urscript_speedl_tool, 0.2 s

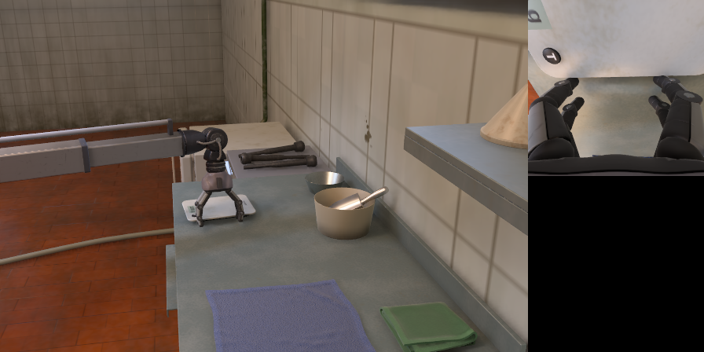R -145 690 1564, 5 98 -17, 96 0 27, 106, tips 18 -61 147, 18 61 147, -18 60 147, -18 -60 147. Camera 713, 0 33 94, 100 1 0

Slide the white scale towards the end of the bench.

speedl(in_tool([0.173, 0.002, -0.031, 0.04, 0.01, 0.18]), a=5)
rq_move(41)
set_thumb([0.000, 0.000, 0.000])
set_index([0.000, 0.000, 0.000])
set_middle([0.000, 0.000, 0.000])
set_ring([0.000, 0.000, 0.000])
